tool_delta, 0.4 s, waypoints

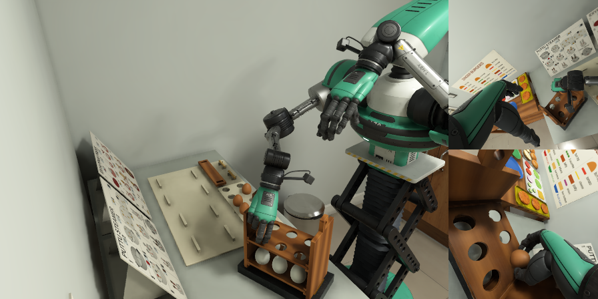R 84 660 772, -20 97 14, -22 10 -97, 36, tips 13 20 124, 24 72 125, 6 70 125, -10 43 56, -22 42 51. L 261 318 740, 0 100 0, 84 0 54, 96, tips 15 12 123, 21 -106 124, 4 -106 125, -13 -107 122, -28 -104 102. Base. Camera 829, -2 44 90, 100 4 0

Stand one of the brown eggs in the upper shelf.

R500500500500500500511t501495500i499505500m500507500r500498504l500499504 L500500500
